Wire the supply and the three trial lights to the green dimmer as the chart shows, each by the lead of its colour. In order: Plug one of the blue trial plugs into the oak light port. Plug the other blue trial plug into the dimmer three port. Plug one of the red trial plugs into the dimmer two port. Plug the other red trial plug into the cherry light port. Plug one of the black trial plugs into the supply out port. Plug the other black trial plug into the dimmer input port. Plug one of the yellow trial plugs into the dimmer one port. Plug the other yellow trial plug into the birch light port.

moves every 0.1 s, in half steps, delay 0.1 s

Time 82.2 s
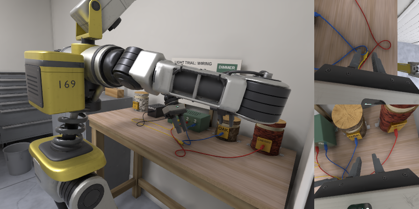C513 R579559430533586539576500435032e552515337 L535576440538582457425500434033e452515496

L499538494500516500500
L499546494500516500500
L499542494500510500500
L500532497
L500520500
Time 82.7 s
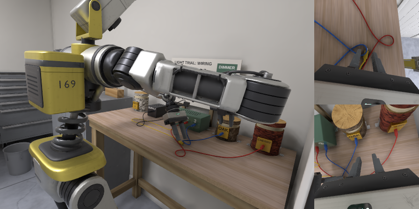C513 R579559430533586539576500435032e552515337 L535586438533582453418500443033e453523492

hold
hold
L500500500500500500468
hold
hold
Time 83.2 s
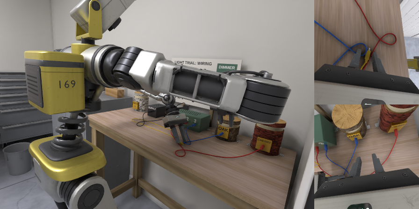C513 R579559430533586539576500435032e552515337 L535588438533582453418500443018e453523492

hold
hold
hold
L500482500
L497462503
L489444519500492500500
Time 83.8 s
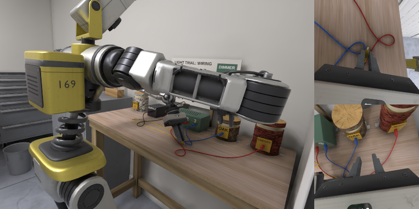C513 R579559430533586539576500435032e552515337 L535584438533582453418500443012e453521493

L474440538500482500500
L456460565500470500500
L440484588499462502500
L432494597499458502500
L431496599500456500500
